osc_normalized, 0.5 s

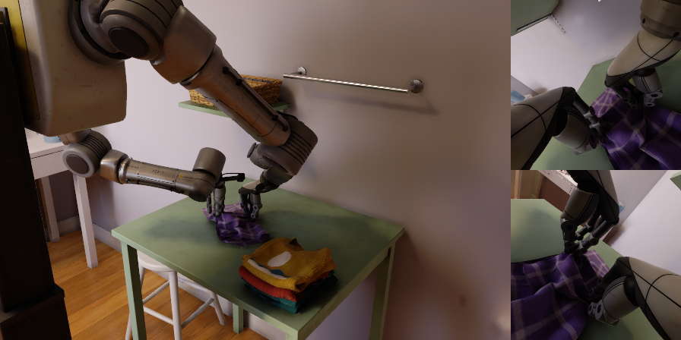R 592 -30 18, 1 4 -100, 9 100 4, 0, tips 16 37 135, 25 52 135, 9 54 137, -11 52 131. L 507 27 55, 4 4 -100, -73 -68 -5, 0, tips 17 -39 134, 26 -52 135, 8 -51 135, -11 -51 131. Base. Camera -352 -831 662, 72 59 -36, 64 -77 0

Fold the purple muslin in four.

[0.003, -0.003, 0.043, 0.000, 0.000, 0.000, 1.00, 0.000, 0.000, 0.000, 0.000, 0.000, 0.000, 0.000, 0.000, 0.000, 0.000, 0.000, 0.000, 0.003, 0.002, 0.019, 0.000, 0.000, 0.000, 0.99, 0.000, 0.000, 0.000, 0.000, 0.000, 0.000, 0.000, 0.000, 0.000, 0.000, 0.000, 0.000, 0.000, 0.000, 0.000]
